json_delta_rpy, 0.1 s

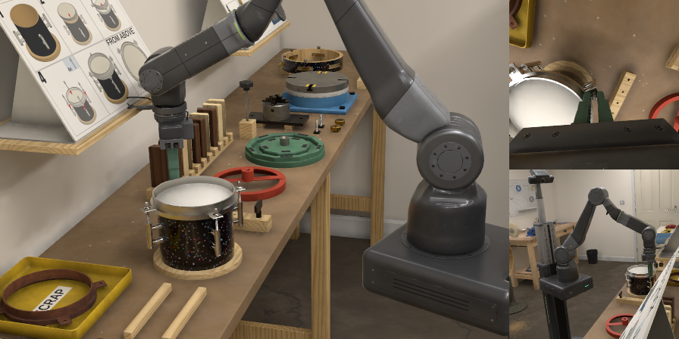R 579 198 994, 0 0 -100, 71 -71 0, 10. Base. Camera -594 1350 1618, 60 -72 -36, -78 -63 -3

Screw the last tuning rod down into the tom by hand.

{"arm": {"position": {"x": 0.0, "y": -0.3, "z": 0.3}, "rotation": {"roll": 0.0, "pitch": 0.0, "yaw": 11.3}}}
